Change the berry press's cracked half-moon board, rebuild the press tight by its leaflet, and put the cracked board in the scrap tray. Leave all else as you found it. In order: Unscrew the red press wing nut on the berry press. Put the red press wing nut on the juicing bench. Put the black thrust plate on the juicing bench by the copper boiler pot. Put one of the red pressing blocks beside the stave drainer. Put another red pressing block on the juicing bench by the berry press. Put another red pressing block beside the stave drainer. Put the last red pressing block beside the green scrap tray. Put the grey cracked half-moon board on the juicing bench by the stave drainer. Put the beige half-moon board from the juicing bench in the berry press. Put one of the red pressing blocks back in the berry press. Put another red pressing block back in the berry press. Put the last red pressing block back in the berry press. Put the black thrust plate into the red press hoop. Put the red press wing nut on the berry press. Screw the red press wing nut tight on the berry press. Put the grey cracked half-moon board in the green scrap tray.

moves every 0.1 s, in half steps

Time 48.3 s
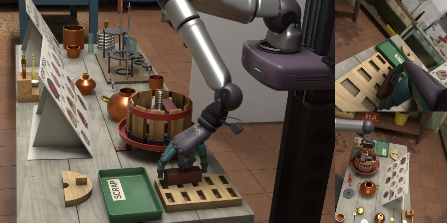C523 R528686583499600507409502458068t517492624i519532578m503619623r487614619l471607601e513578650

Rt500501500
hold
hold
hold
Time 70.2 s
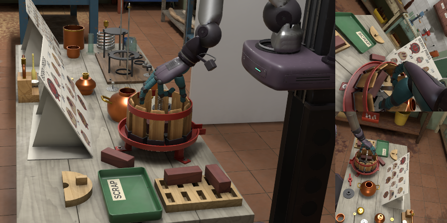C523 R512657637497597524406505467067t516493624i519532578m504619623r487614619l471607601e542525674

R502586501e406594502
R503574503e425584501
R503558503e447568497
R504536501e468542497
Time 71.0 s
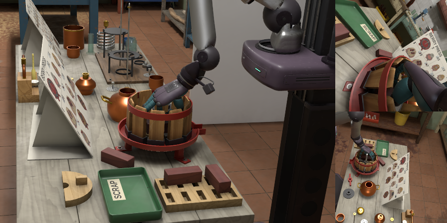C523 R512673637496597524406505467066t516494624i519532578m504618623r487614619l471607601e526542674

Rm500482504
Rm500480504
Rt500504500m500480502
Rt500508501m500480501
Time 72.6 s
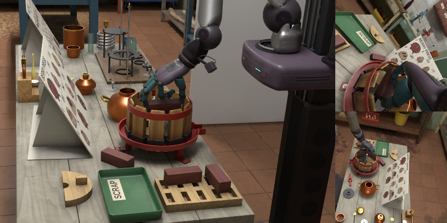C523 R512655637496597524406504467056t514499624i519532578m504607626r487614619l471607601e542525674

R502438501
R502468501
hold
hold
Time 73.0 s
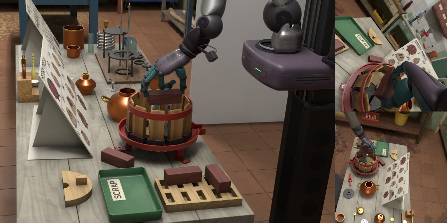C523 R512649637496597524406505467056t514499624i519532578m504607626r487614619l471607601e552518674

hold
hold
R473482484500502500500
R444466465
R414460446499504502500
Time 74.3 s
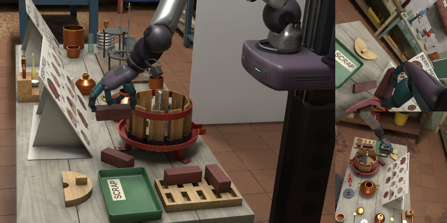C523 R475656613498597524404505472056t514499624i519532578m504607626r487614619l471607601e530537662

R433604460499504502500
R440610464499504502500
R447614468499504502500
R456610473499504504500
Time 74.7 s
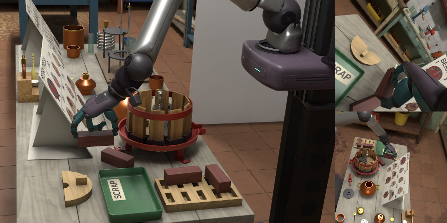C523 R463675606499597525403505474056t514499624i519532578m504607626r487614619l471607601e520555653

R466602480
R481582488
R491562495e485560487
R498536499
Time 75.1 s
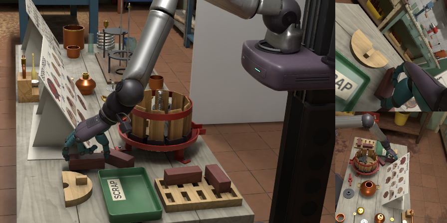C523 R459690603498597524403504476056t514499624i519532578m504607626r487614619l471607601e516569648

hold
R501502502
hold
hold
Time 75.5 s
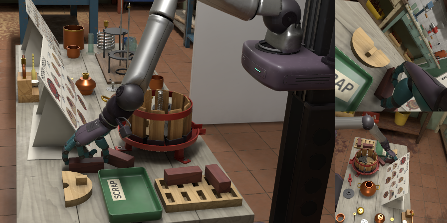C523 R459692603497597524403503476056t514499624i519532578m504608626r487614619l471607601e515571648

Rt505487499m500513497
Rt509487499m500517495
Rt511487497m500519493
Rt502496499m500508497
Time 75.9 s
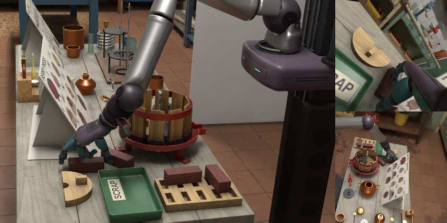C523 R459692603498597524403504476077t523486623i519532578m504625620r487614619l471607601e515571648

Rt496503501m500497501
Rt494507502m500493503
hold
Rt498504501m500497501
hold
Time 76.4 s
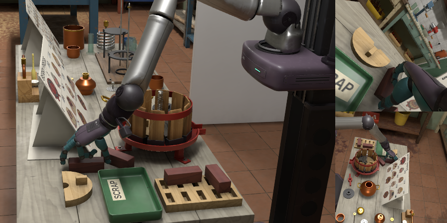C523 R459692603498597524403504476068t517493625i519532578m504619623r487614619l471607601e515571648

hold
R501480502
R501462502
R501448502
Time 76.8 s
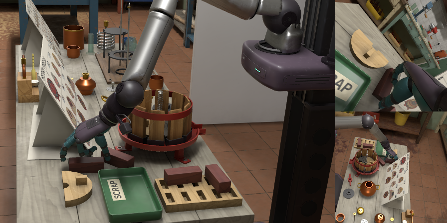C523 R459689603498597524403504476067t517493625i519532578m504618623r487614619l471607601e516569649

R501450502
R502464501
hold
hold
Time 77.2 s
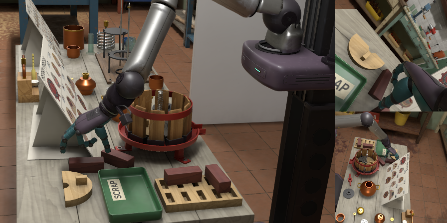C523 R459683603498597524403504476067t517493625i519532578m504618623r487614619l471607601e517565650

hold
R524468517498482499500t498505499i501502515m500483502r501488502l501494504
R546436534496460499500t498511499i502524542m500477502r501482502l502489506
R566406552496442499500t499511500i501535543r500486501
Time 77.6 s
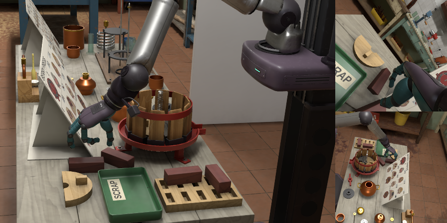C523 R463677606495597523407503463055t515502624i520544611m504599625r488599621l472598606e518559653

R576396560494432498500t500512500m500488501r500487500l501490504e552382602
R582394563494430498500t500512500m500487500r500487500l500489503e562386609
R585394566495428496500t500511500m500488500r500487500l500490502e575394609
R590402570495428496500t500511500m500488500r500487500l500487500e585404604
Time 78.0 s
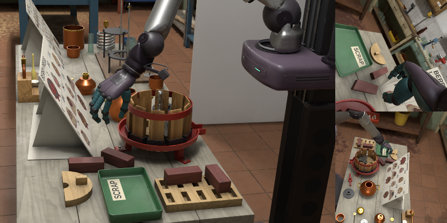C523 R475659616487598516429502429045t515515624i521567625m504584625r487584621l473584609e528539671

R595410573495428496500t500510500m500488500r500488500l500489500
R604426580495428494500t500509500m500488500r500488500l500489500
R609442584497428495500t500503500m500489500r500490500l500495500
R614460587497426495500t500503500m500495500r500496500l500496500e581460582
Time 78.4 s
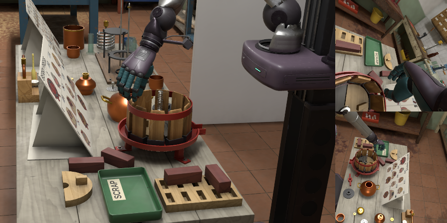C523 R492647628484598508465502407029t515524625i521567625m504570625r488569621l473572609e543527689

R616476590497426495500t500500499m500500499r500497500l500497500e573472571
R616490588496428493500t500507498i500496499m500500499l500498500
R612502587498430493500t499500500i501500500m500500501
R599508576498438493500t500507499i500497499m500498500
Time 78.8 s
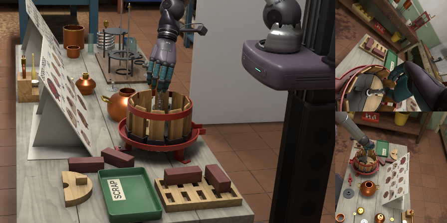C523 R511646643485599500506501400025t515527624i521565625m504570625r488567621l473570609e555523700

R582510563500448494500t501514496i500493498m500495499
R553508540499466496500t500498501i500502501m500498500
Ri500505501
hold
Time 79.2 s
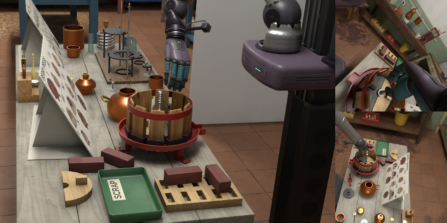C523 R520647649487599496524500403024t515528624i521566625m504567625r488567621l473570609e558523704

hold
Rt500499500
hold
R502514501
R502540501
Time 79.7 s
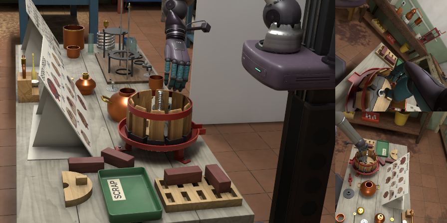C523 R520647649487599497525500403026t515526624i521567625m504567625r488567621l473570609e557523704

R502566501
R502584501
R502592501
R502594501
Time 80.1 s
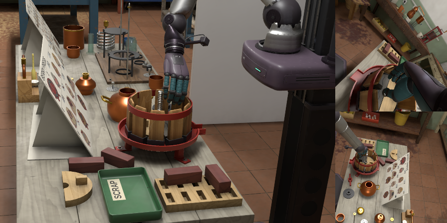C523 R520660649488599496525500403026t515526624i521567625m504567625r488567621l473570609e547534710

R502586501
R502574501
R502552499
hold
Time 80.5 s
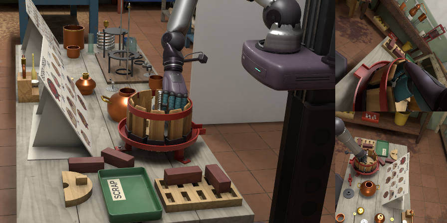C523 R520674649488599497524500403026t515526624i521567625m504567625r488567621l473570609e539546714

hold
R502500501
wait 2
Rt500505500i500496500m500495500r500496500l500495500
hold
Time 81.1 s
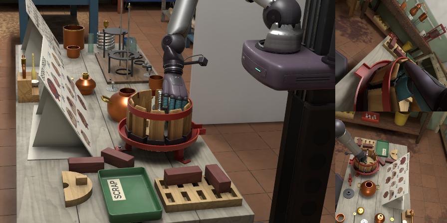C523 R520675649487599497525500403024t515527624i521567625m504566625r488566621l472569609e538547715

Rt500505500i500495500m500495500r500496500l500495500
Rt500505500i500495500m500495500r500496500l500495500
Rt500505500i500495500m500495500r500496500l500495500
Rt500505500i500495500m500499500r500496500l500495500
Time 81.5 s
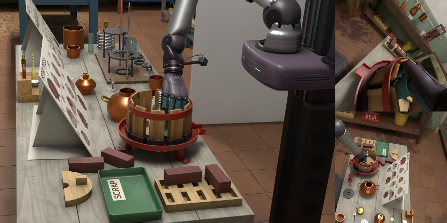C523 R520675649487599497525500403012t515533625i521560625m504560626r488561621l472562609e538547715

R502500501t500501500i500499500m500499500r500493500l500495500
Rt501507497i500497498m500497498l500496500
Rt501514495i500494497m500495498
Rt502518494i500491497m500494498
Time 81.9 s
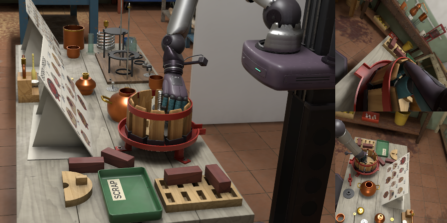C523 R520675649487599497525500403010t515535624i521560625m504560625r488554621l472557609e538547715

R502486501l500499500
R502462501t501516494e518462482
R502436501i499491497m501494497
R502416501m501493497
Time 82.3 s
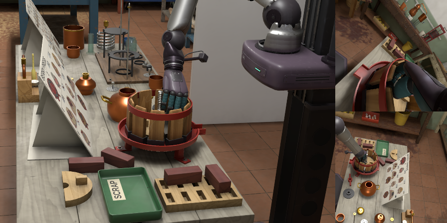C523 R520670649487599497525500403009t515536624i522560625m504560626r488554621l473556610e541542713

R500406500
R502402501
R502400499
R502400501
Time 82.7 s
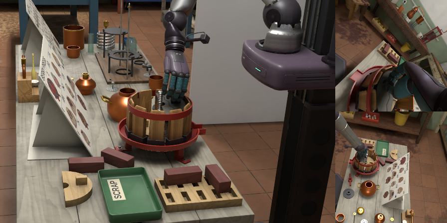C523 R520654649487599497524500403009t515536624i521560625m504560626r488554621l473556610e552528707

R502404501
R502412501t501514495e572442454
R502432501
R502460501
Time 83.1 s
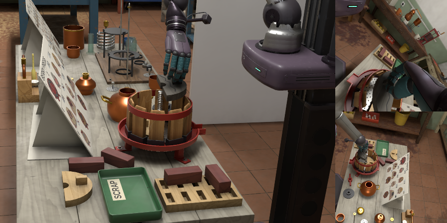C523 R520639649487599497524500403009t516536624i521560625m504560626r488554621l472556609e564518700

hold
hold
hold
R503496461500524500500
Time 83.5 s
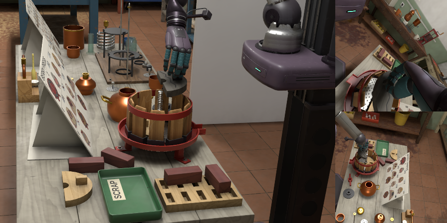C523 R520637649488599497524500403009t516536624i521560625m504560626r488554621l472556609e566517699

R504494422498548501500
R508494386498570501500
R509496376497580503500
R511502376498582501500
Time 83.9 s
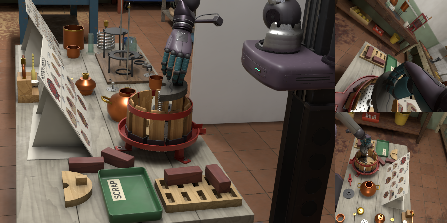C523 R520637633486599500491499400009t516536624i521560625m504560626r488554621l472556609e567515695

R512510381499580502500e419548527
R510522386499580502500e371576515
R507534388499582504500e337596472
R507556398496584505500e322614417
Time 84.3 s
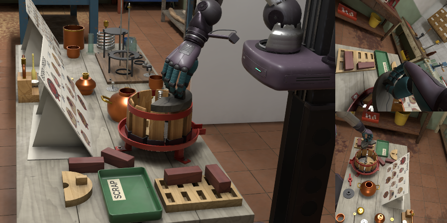C523 R521640614488599507447499415009t516536624i521560625m504560626r488554621l472556609e549525695

R506582414496584505500e329628370
R507606440498584506500e351640345
R504620464500584506500e382646339
R505630483500570506500e414644359
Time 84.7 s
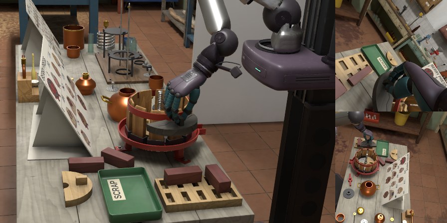C523 R522656602490599511413497450009t516536624i521560625m504560626r488554621l472556609e523547673

R504634495501550504500e438638389
R502630501501526504500e459624417
R501620502501512502500e470610444
R503600503e480590461
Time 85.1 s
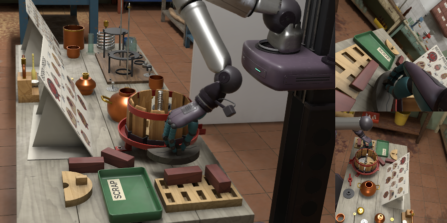C523 R522678601491599513405495471009t516536624i521560625m504560626r488554621l472556609e514568657

R503576503
R501548502
Rt500513495i499490496m500493496
hold
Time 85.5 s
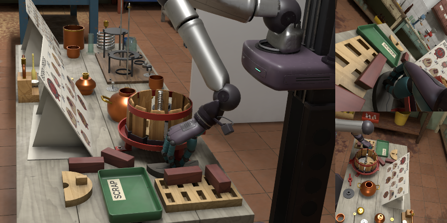C523 R522689601491599514404495471009t515536624i521560625m504560626r488554621l472556609e512578654

hold
hold
Rt500510497i500494498m501496498
Rt500502500i500499500m500499500
Rt500498500i500502500m500501500r500502500l500502500
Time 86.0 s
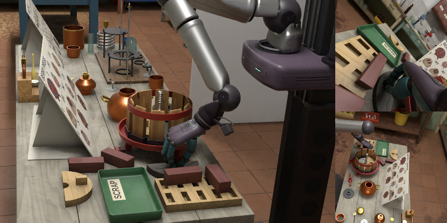C523 R522689601491599514404495471010t515534624i521560625m504559625r488554621l472556609e512578654

R501496502t500497500i500503500m500504500r500504500l500504500
Rt500494500i500506500m500507500r500509500l500509500
R501492502500498500500t500493500i500506500m500507500r500510500
R496464499500492500500t500495500i500504500m500504500r500509500l500508500
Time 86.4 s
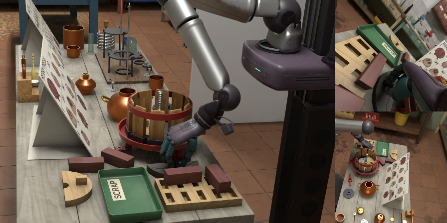C523 R522689601491599514404495471022t515528624i521566625m504566625r488562621l472564609e512577654

R483434495498482499500t500498500l500506500
R445430480499458498500e515414565
R409448468497436495500e516422582
R381474457497420495500e515442577
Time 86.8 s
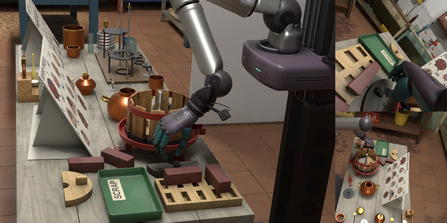C523 R515679598490599511412496453026t515526624i521567625m504567625r488567621l472570609e514565662

R370488454497414495500e513458556
R366496453499412496500e510472524
R366502453499410496500e508480486
R364504450497410497500
